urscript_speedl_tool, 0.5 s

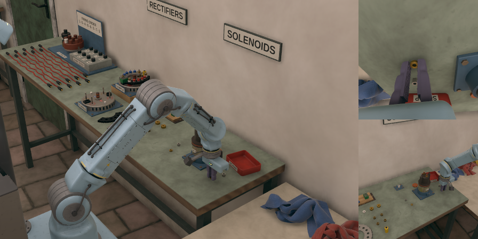R 105 1062 1508, 0 100 0, -60 0 80, 13. Camera 1080, 0 48 88, 100 1 0

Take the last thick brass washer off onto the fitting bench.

speedl(in_tool([0.000, -0.001, 0.008, 0.00, 0.00, 0.01]), a=5)
rq_move(225)
